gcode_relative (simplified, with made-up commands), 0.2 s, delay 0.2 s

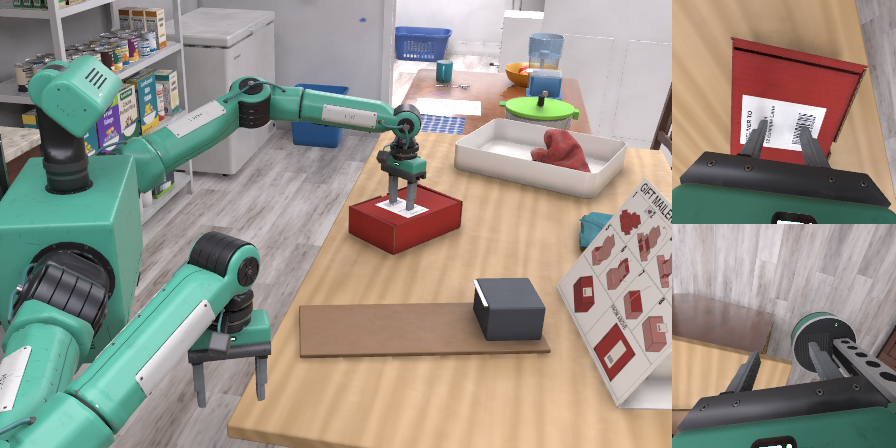R 327 -406 164, 0 0 -100, -100 -8 0, 72. L 746 417 87, 0 0 -100, -56 83 0, 47. Base. Camera 355 -1291 838, 12 90 -42, 99 -13 1

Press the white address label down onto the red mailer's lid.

T1 G91 G1 X0.6 Y0.0 Z-0.2
T2 G91 G1 X-22.2 Y4.4 Z2.2 A0.0 B0.0 C0.0 S47.7
